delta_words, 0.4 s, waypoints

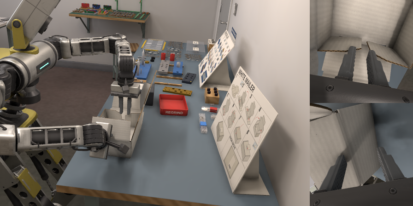R -123 601 923, 11 62 78, -8 78 -62, 53. L -85 600 1180, 1 100 0, -99 1 14, 20. Base. Camera 677, 3 43 90, 100 -7 0

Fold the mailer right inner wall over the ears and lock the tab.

R right 6 up 3 away 41 tipnear 17 tipleft 3 close 8 L right 1 down 7 away 1 tipaway 0 open 2
